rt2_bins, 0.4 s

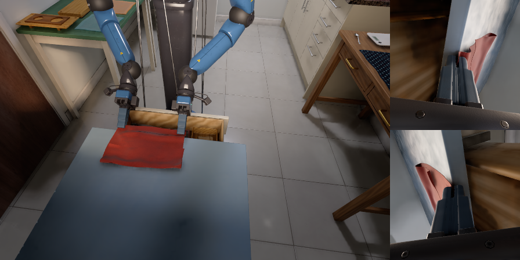R 398 -118 129, 87 1 -50, -50 0 -87, 2. L 398 107 127, 86 0 -51, 51 0 86, 2. Base. Camera 892 199 727, -65 -5 -76, -11 99 3

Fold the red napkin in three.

0 136 127 148 126 160 126 247 132 129 150 128 156 129 247 128 128 128
